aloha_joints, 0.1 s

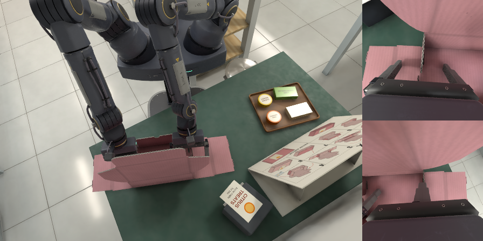R joints -11 46 -18 104 -40 7 34, 552 -206 80, 42 2 -91, 4 -100 0, 0. L joints -52 76 -40 102 -16 -9 54, 536 19 23, 56 -2 -83, -3 -100 0, 110. Torso joints 565. Base. Camera 835 21 886, -48 -2 -87, 11 99 -8
[-0.905, 1.328, -0.696, 1.786, -0.286, -0.161, 0.949, 1.00, -0.192, 0.809, -0.318, 1.821, -0.703, 0.123, 0.585, 0.00, 0.565, 0.000, 0.000, 0.000]

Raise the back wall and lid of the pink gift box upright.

[-0.916, 1.350, -0.709, 1.791, -0.273, -0.188, 0.953, 0.64, -0.187, 0.827, -0.321, 1.813, -0.702, 0.115, 0.588, 0.00, 0.565, 0.000, 0.000, 0.000]
